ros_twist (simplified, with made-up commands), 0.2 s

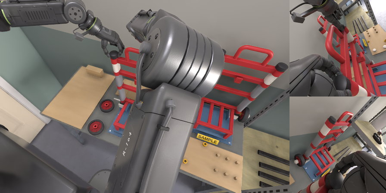R 582 -98 453, 0 0 -100, 37 -93 0, 29, tips 9 18 104, 21 59 105, 6 61 105, -8 34 48, -18 34 43. L 556 134 454, 0 0 -100, -53 85 0, 28, tips 18 -18 104, 20 -59 105, 4 -58 105, -8 -35 47, -18 -35 43. Base. Camera 162 -223 890, 50 27 -83, 47 -88 0

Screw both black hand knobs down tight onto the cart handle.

right_twist: {linear: {x: 0.000, y: -0.001, z: -0.003}, angular: {x: -0.01, y: 0.00, z: 0.13}}
right_gripper: {position: 0.028}
right_thumb: {thumb_x: -0.030, thumb_y: -0.062, thumb_z: 0.015}
right_index: {index_x: 0.008, index_y: 0.040, index_z: 0.012}
right_middle: {middle_x: -0.001, middle_y: 0.038, middle_z: 0.010}
right_ring: {ring_x: 0.000, ring_y: -0.006, ring_z: 0.006}
right_little: {little_x: -0.001, little_y: -0.006, little_z: 0.001}
left_twist: {linear: {x: -0.001, y: 0.000, z: -0.002}, angular: {x: 0.00, y: 0.00, z: 0.13}}
left_gripper: {position: 0.027}
left_thumb: {thumb_x: 0.048, thumb_y: 0.071, thumb_z: 0.018}
left_index: {index_x: 0.002, index_y: -0.034, index_z: 0.007}
left_middle: {middle_x: -0.005, middle_y: -0.031, middle_z: 0.010}
left_ring: {ring_x: 0.000, ring_y: 0.000, ring_z: 0.000}
left_little: {little_x: 0.000, little_y: 0.000, little_z: 0.000}
cmd_vel: {linear: {x: 0.000, y: 0.000}, angular: {z: 0.00}}
